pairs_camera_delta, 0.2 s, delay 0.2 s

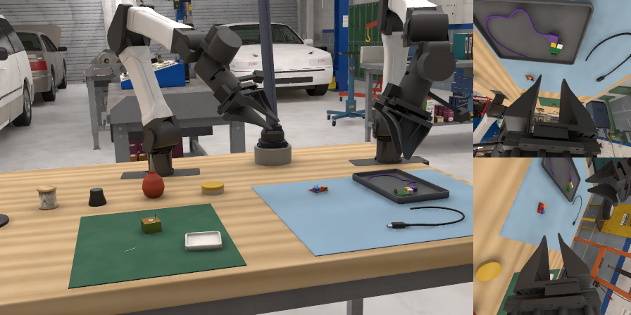R 76 -78 1144, 66 73 -18, 59 -65 -48, 22. L 343 -12 1068, -40 90 19, 10 24 -96, 38. Camera 341, -3 -97 -23

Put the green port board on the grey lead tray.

R: position x=+0 y=+0 z=+0 | L: position x=+0 y=-11 z=-1 rotation rx=+0.3 ry=+0.0 rz=+0.0
